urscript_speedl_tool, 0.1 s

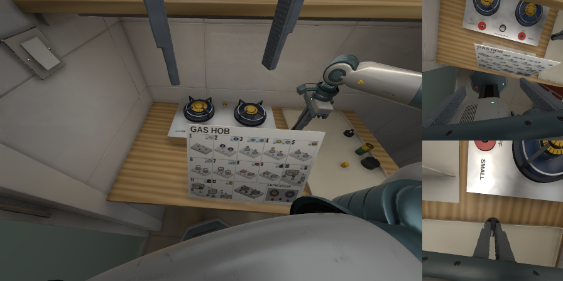R 391 473 425, 0 100 1, 15 -1 99, 11. L 18 92 197, 1 100 0, 96 -1 27, 128. Base. Camera 587, 0 80 60, 100 0 0

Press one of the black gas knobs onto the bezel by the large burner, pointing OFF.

speedl(in_tool([0.212, 0.007, -0.029, -0.01, -0.02, -0.69]), a=5) # right
rq_move(255) # right
speedl(in_tool([0.000, 0.000, 0.000, 0.00, 0.00, 0.00]), a=5) # left
rq_move(0) # left
set_base([0.000, 0.000, 0.00])
